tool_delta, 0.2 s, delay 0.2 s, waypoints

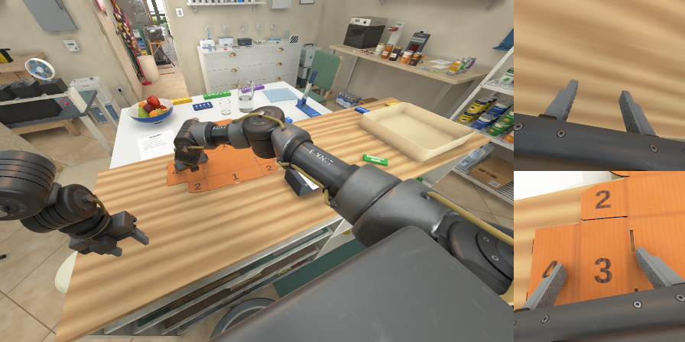R -287 529 549, -30 78 55, 87 0 49, 101. L -348 485 180, 8 100 3, 91 -9 41, 60. Base. Head -24 46. Camera 547, 0 72 69, 100 0 0

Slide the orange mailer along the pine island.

R472453489500499500501 L501499501500500501500 B500500500
